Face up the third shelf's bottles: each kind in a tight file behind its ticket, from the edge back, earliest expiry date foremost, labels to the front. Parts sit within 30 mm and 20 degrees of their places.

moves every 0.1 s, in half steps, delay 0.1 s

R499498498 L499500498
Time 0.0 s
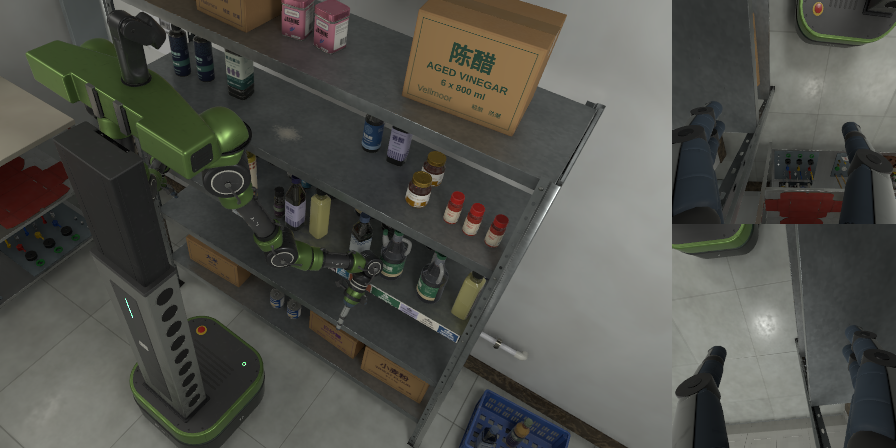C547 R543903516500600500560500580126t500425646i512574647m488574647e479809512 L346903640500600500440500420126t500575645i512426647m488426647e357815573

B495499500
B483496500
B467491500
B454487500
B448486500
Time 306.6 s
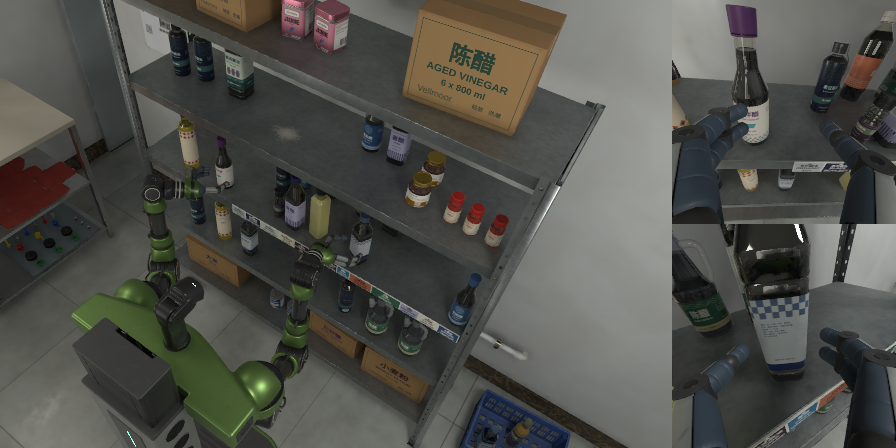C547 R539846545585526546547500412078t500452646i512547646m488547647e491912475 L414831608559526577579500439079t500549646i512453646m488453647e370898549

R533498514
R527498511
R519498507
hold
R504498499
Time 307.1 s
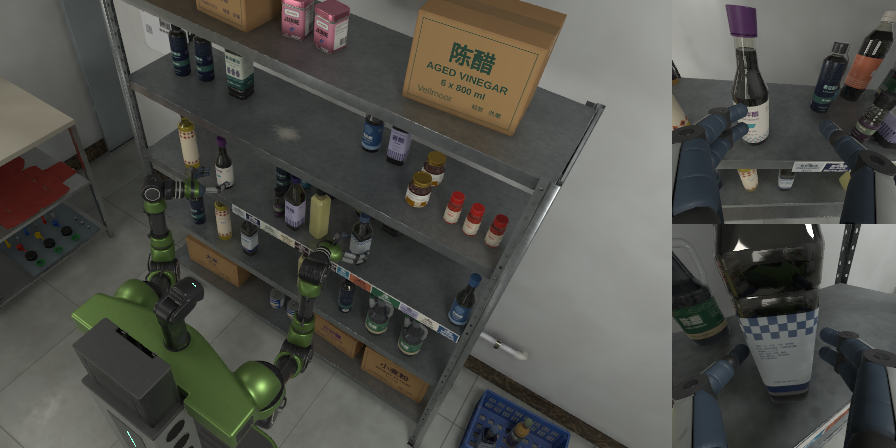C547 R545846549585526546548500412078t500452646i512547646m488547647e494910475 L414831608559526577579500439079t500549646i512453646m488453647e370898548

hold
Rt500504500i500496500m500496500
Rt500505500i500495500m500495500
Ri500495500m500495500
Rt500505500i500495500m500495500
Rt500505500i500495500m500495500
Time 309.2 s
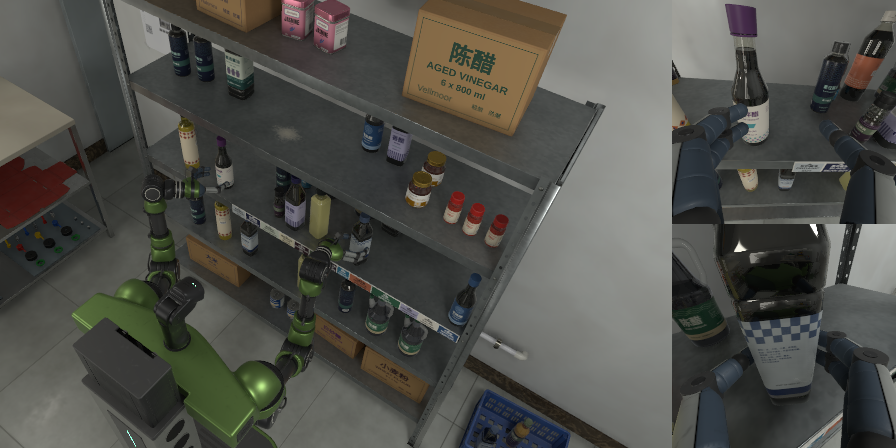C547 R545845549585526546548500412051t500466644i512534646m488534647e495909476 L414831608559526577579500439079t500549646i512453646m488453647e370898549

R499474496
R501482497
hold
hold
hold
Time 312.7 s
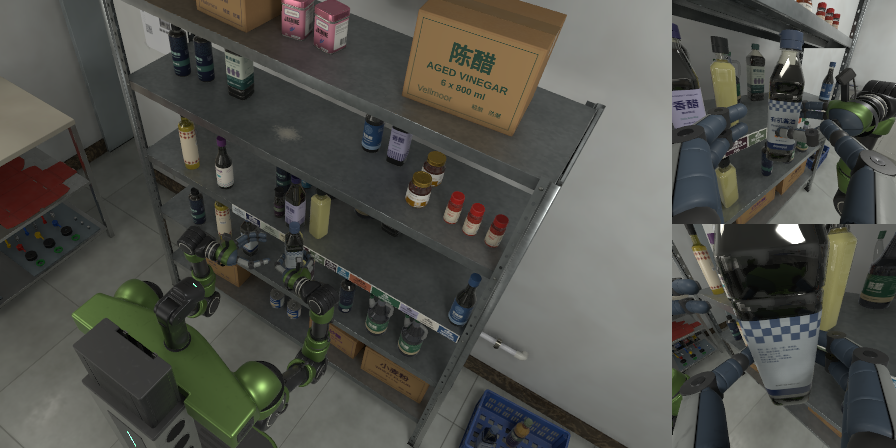C547 R489842530486526596599500514051t500466644i512534646m488534646e508912467 L465830526598500521521499402080t500549646i512452646m488452647e406915530

hold
hold
hold
R499498498
hold
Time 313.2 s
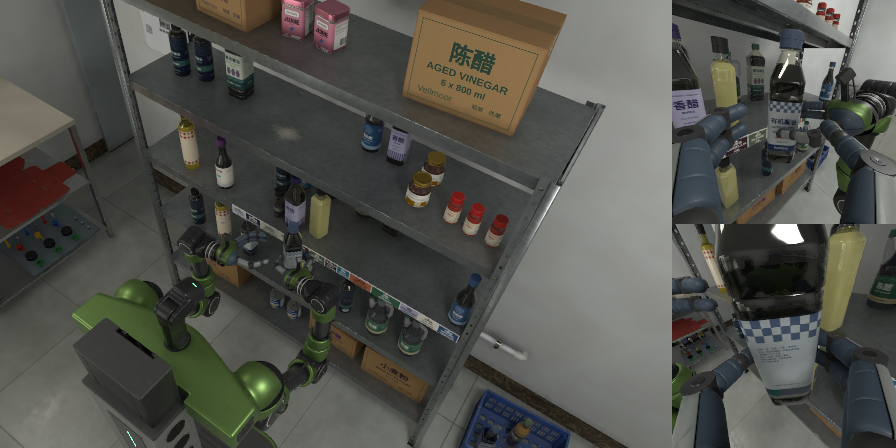C547 R489842529483526595598500518051t500466644i512534646m488534646e508912467 L465830526598500521521499402080t500549646i512452646m488452647e406915530

L498500497
L496500498
hold
hold
hold
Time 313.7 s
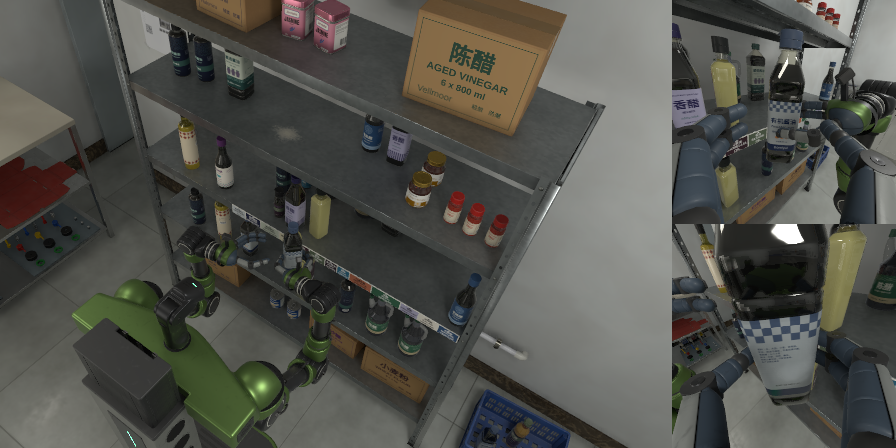C547 R488842530483526595598500518051t500466644i512534646m488534646e508912467 L465830526598500521521499402080t500549646i512452646m488452647e406916530

L509498499
L520498501
L539498505
L552498509
L559498509503500501500
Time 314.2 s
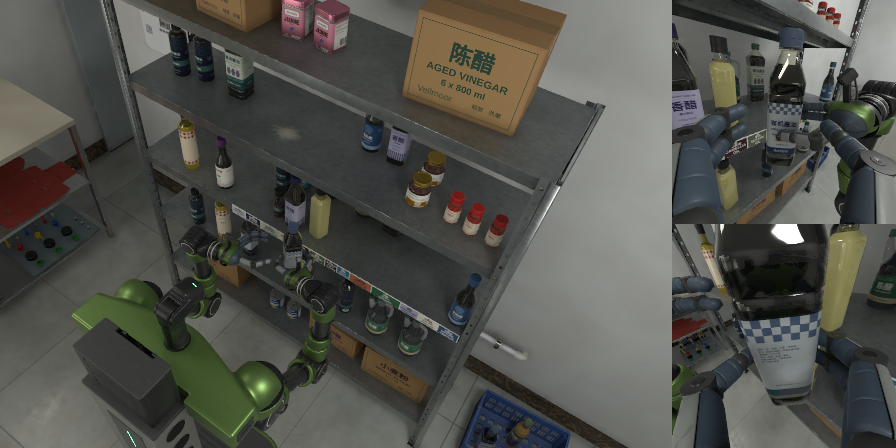C547 R488842530483526595598500518051t500466644i512534646m488534646e508912467 L468830527598500521521499402080t500549646i512452646m488452647e408916529

L559498509
L553498508
L549498508
L543498507
L538498506
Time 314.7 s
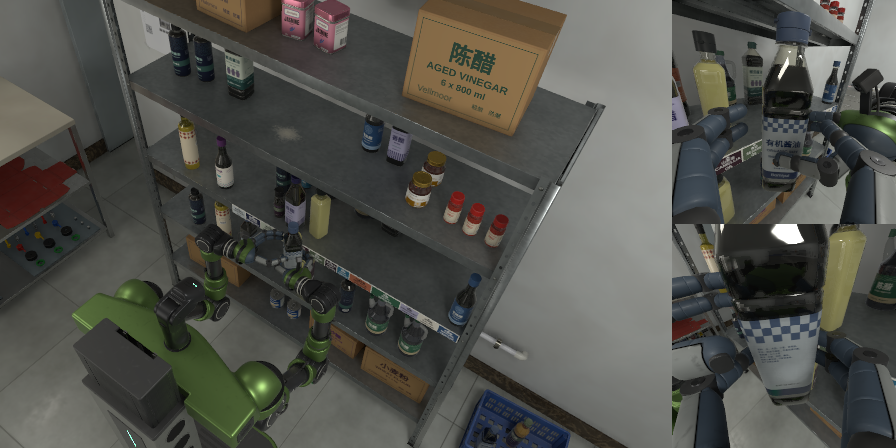C547 R489842530483526595598500518051t500466644i512534646m488534646e508912467 L480830529598500521521500402080t500549646i512452646m488452647e416915526

L529498504
L521498503
hold
L504498499
hold
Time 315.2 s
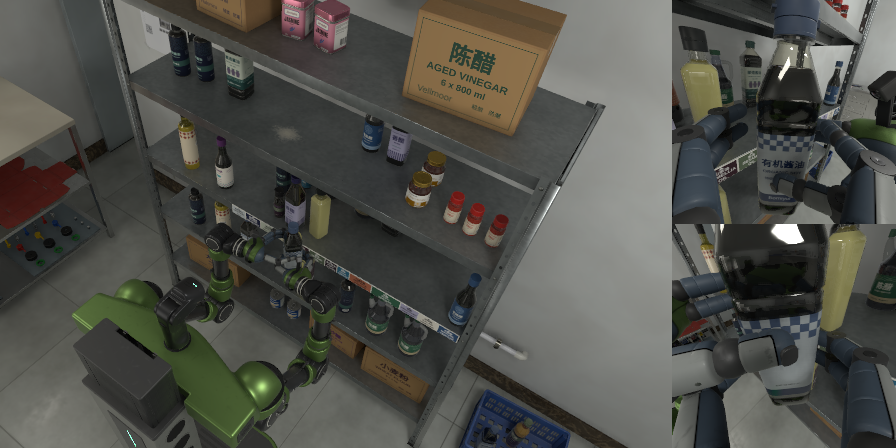C547 R489842529483526595598500518051t500466644i512534646m488534646e508912467 L486830531598500521521500402080t500549646i512452646m488452647e419914524

Lt500497500i500504500m500504500
Lt500496500i500505500m500505500
Li500505500m500505500
Lt500496500i500505500m500505500
Lt500496500i500505500m500505500
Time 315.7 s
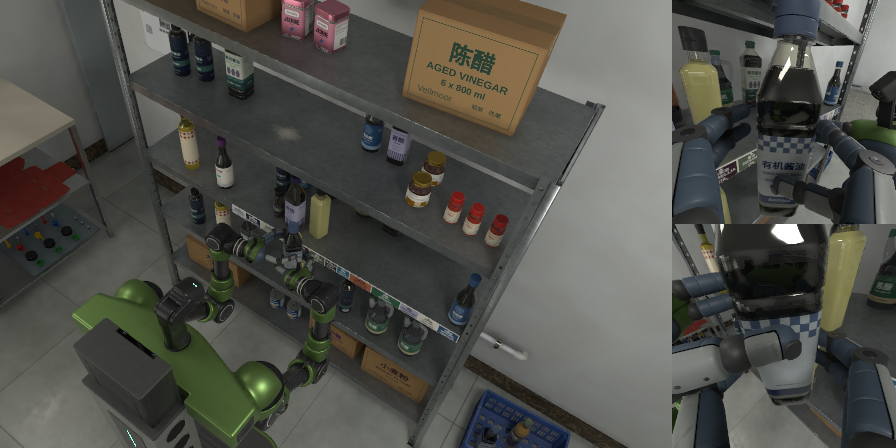C547 R489842529483526595598500518051t500466644i512534646m488534646e508912467 L486830531598500521521500402072t500546646i512456646m488456647e419914524

Lt500496500i500505500m500505500
Lt500495500i500505500m500505500
Rt500526493i500476493 Lt500495500i500505500m500505500
Lt500495500i500505500m500505500
Lt500495500i500505500m500505500
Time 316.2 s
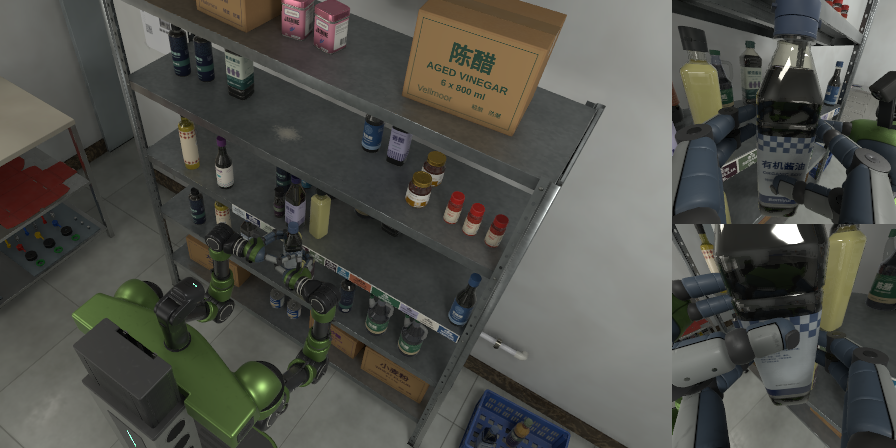C547 R489842529483526595598500518051t500466645i512534646m488534646e508912467 L486830531598500521521500402059t500539646i512463646m488463647e419914524

Lt500495500i500505500m500505500
Lt500500499i500505500m500505500
Lt500494499
Lt500483496i500512498m500512498
Lt500472492i500518495m500519495
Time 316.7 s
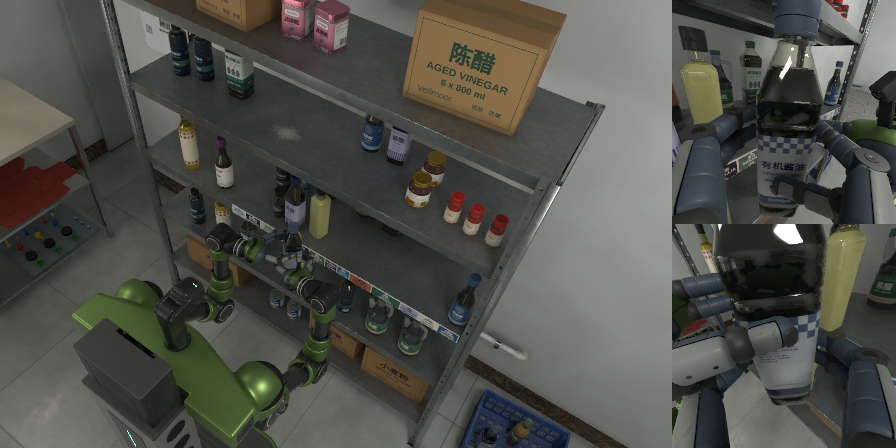C547 R489842529483526595598500518051t500466645i512534646m488534646e508912467 L486830531598500521521500402053t500537645i512467647m488467647e419914524

Lt500470491i500521494m500521494
Lt500470491i500523494m500523494
hold
hold
Rt500514498i500488498m500488498
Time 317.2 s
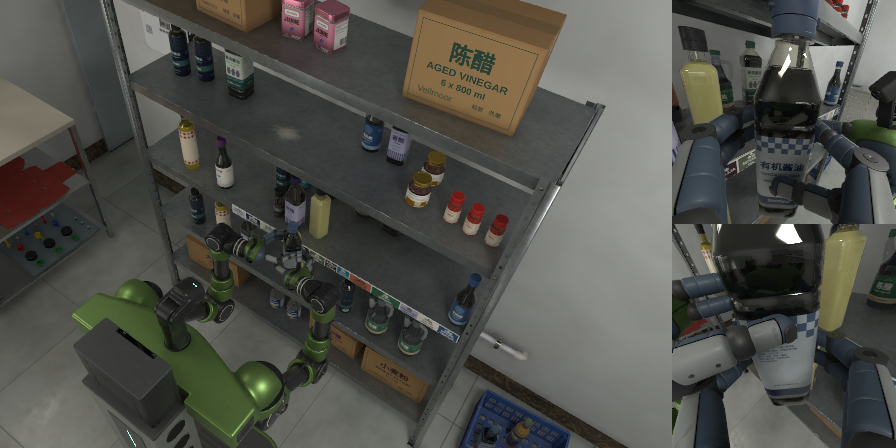C547 R489842530483526595598500518051t500465645i512533646m488533646e508912467 L486830531598500521521500402051t500535645i512467646m488467647e419914524

Rt500501500i500499500m500499500
Rt500499500i500502500m500502500
Rt500498500i500503500m500503500
R499498498t500497500i500504500m500504500
Rt500492500i500508500m500508500
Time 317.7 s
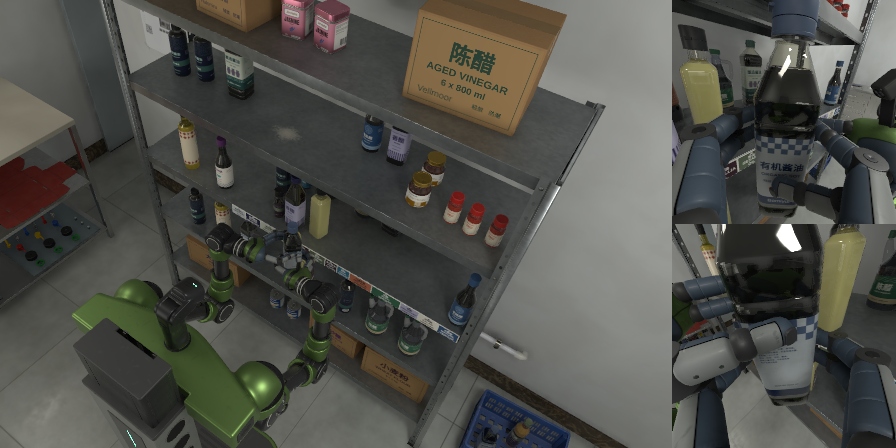C547 R488842529483526595598500518056t500463645i512536646m488536646e508912467 L486830531598500521521500402051t500535645i512467646m488467647e419914524

Rt500491500i500508500m500508500
Rt500493500
Rt500497500
hold
R500500493
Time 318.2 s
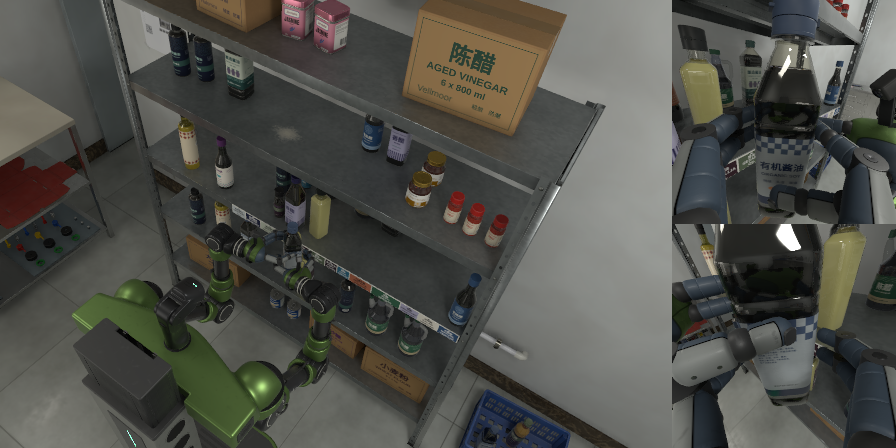C547 R489842530483526595598500518073t500454645i512544646m488544646e508912467 L486830531598500521521500402051t500535645i512467646m488467647e419914524

R501500483
R504498466
R508498447
R515500432
R525506423503502501500
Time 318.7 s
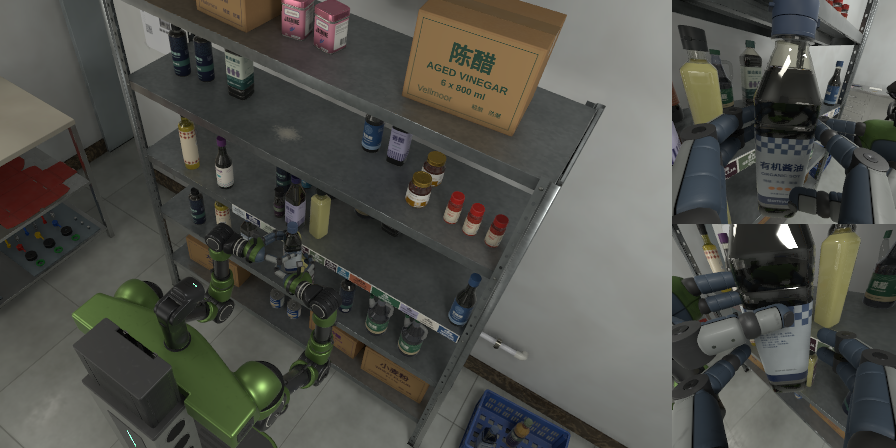C547 R490842524483526595598500518073t500454645i512544646m488544646e510912466 L486830531598500521521500402051t500535645i512467646m488467647e419914524

R543514423506506501500 L496492493
R565524428508510502500 L487484487500502500500
R585534433508512502500 L472466473500506500500
R600542438511514502500 L453448459500510500500
R609546439513514501500 L439428445500512500500
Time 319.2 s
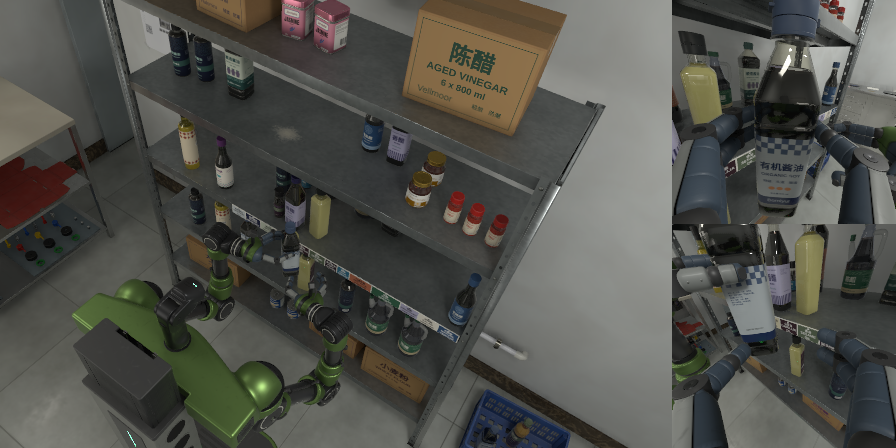C547 R502846509488521597599500512073t500454645i512544646m488544646e518918452 L484827528598500519519500402051t500535645i512467646m488467647e420913526

R611548440513516501500 L429418437502512499500
R610546441513516501500 L426414432502514499500
R605544444513516501500 L423414431500514500500
R590538452512514499500 L423414431499516498500
R569530463509512499500 L423414431499516498500
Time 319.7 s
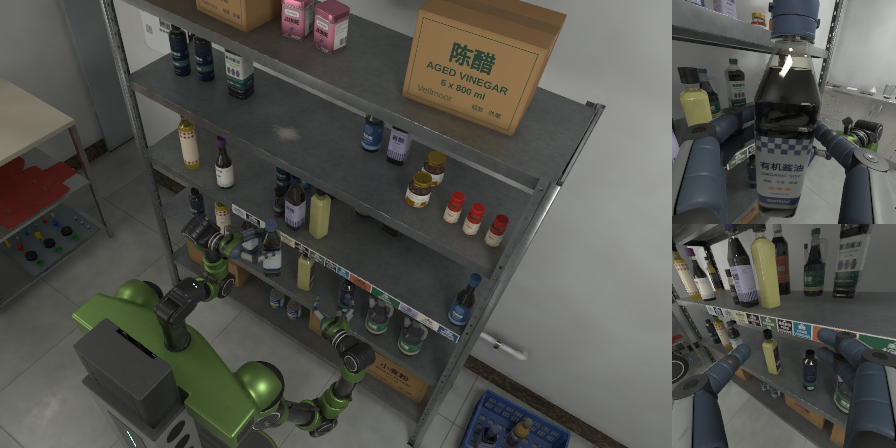C547 R526856496499511599600501501073t500454645i512544646m488544646e517929429 L469810515600500510510501400051t500535645i512467646m488467647e419896539

R542518477 L424414433499516498500
R521508488 L424414433500514500500
L424414433500514500500
L423414431502514499500
L423414431499516498500
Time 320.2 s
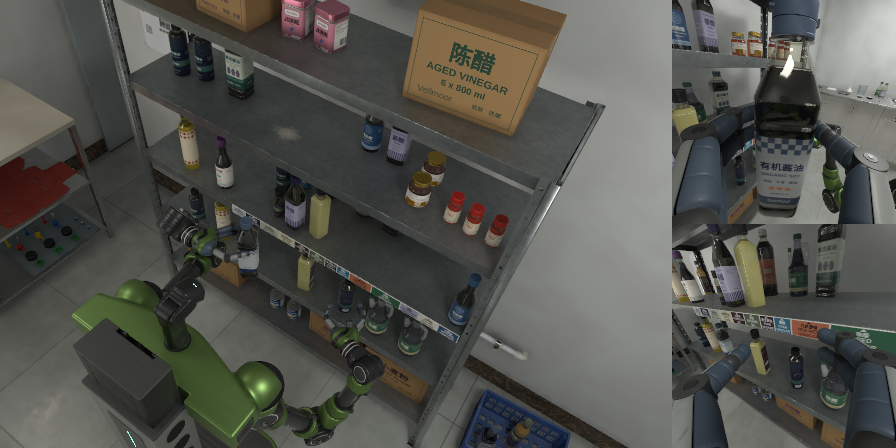C547 R534859493503508600600500497073t500454645i512544646m488544646e514932423 L452791499600501498498500400051t500535645i512467646m488467647e408866556

L423414431499516498500
L425416435499516498500
L429418437501514497500
L440430446499512498500t500472492m500523493
L455444458499510498500
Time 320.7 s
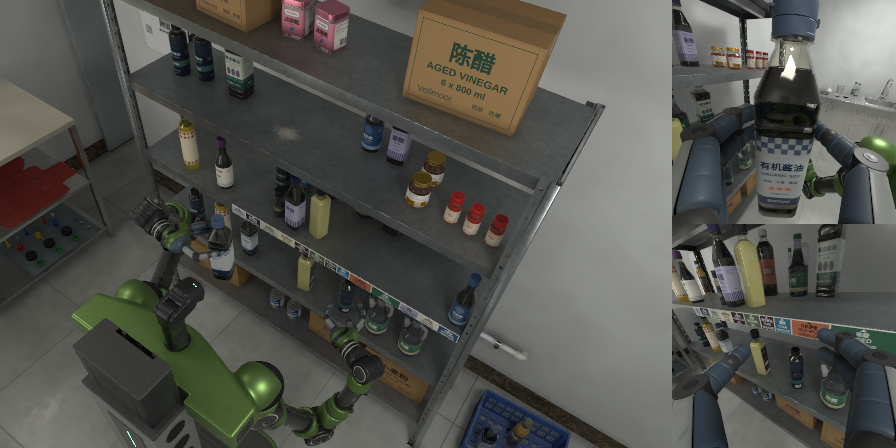C547 R534859493503508600600500497073t500454645i512544646m488544646e515932423 L437776486599501488488501401051t500535645i512467646m488467647e391846561

L472464476
L485480488
L495490496
hold
hold
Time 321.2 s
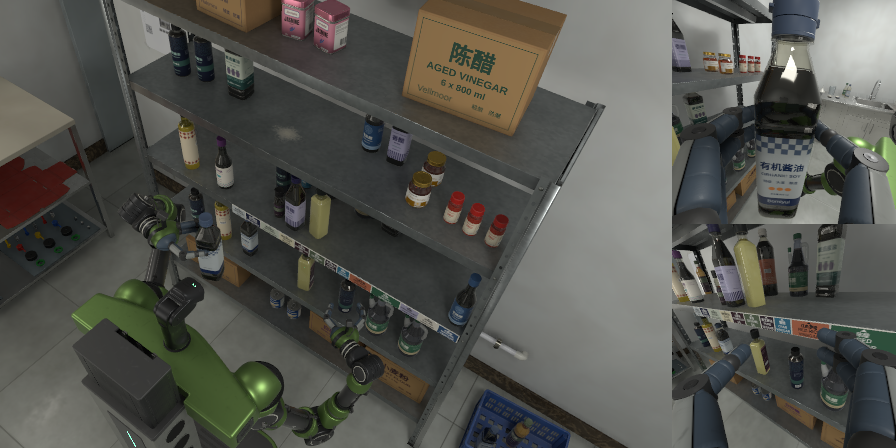C547 R534859493503509600600500497073t500454645i512544646m488544646e515932423 L433770482599500485485500401051t500535645i512467646m488467646e380837561

hold
hold
R497498499
hold
hold
